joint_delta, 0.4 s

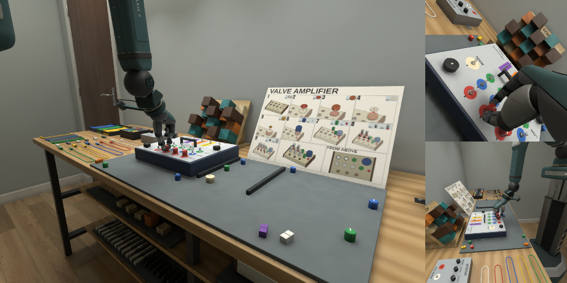R joints 11 61 113 -33 0, 564 -83 80, 4 -1 -100, 98 -19 4, 5, tips 16 33 124, 16 59 126, 7 45 63. Torso joints 818. Base. Camera -104 -406 266, 94 23 -23, 24 -97 -1

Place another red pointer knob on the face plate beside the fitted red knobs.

R500500500500500507t500495500i499506500m500500500 B500500500
